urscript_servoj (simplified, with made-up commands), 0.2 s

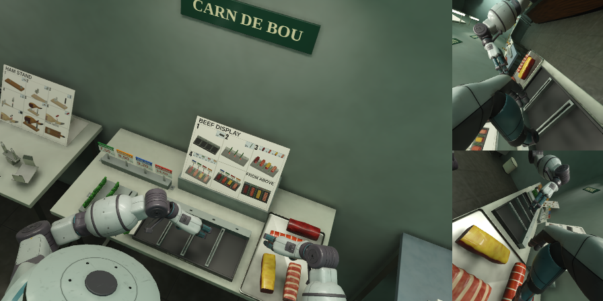R joints 40 49 -16 106 82 -71 -79, 683 -304 142, 51 3 -86, -4 100 1, 119, tips 21 -14 152, 30 130 154, 6 130 155. L joints 49 41 -43 120 59 -64 -40, 608 54 109, 41 -2 -91, -5 100 -5, 69, tips 21 -13 153, 30 -102 154, 6 -102 154. Torso joints 523. Base. Camera -109 -258 1492, 63 20 -75, 41 -90 11
right: servoj([0.6906, 0.8622, -0.2813, 1.8444, 1.4338, -1.2314, -1.3756])
right: rq_move(0)
right: set_thumb([0.021, -0.014, 0.152])
right: set_index([0.030, 0.130, 0.154])
right: set_middle([0.006, 0.130, 0.155])
left: servoj([0.8563, 0.7129, -0.7528, 2.0878, 1.0278, -1.1136, -0.7036])
left: rq_move(108)
left: set_thumb([0.021, -0.013, 0.153])
left: set_index([0.030, -0.102, 0.154])
left: set_middle([0.006, -0.102, 0.154])
set_torso([0.523])
set_base([0.000, 0.000, 0.0000])

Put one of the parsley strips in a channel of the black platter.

right: servoj([0.6910, 0.8623, -0.2819, 1.8442, 1.4326, -1.2318, -1.3748])
left: servoj([0.8265, 0.8134, -0.6979, 2.0622, 1.2025, -1.0862, -0.7857])
left: rq_move(104)
left: set_thumb([0.021, -0.012, 0.154])
left: set_index([0.030, -0.103, 0.154])
left: set_middle([0.006, -0.104, 0.154])
set_base([0.000, 0.000, 0.0002])
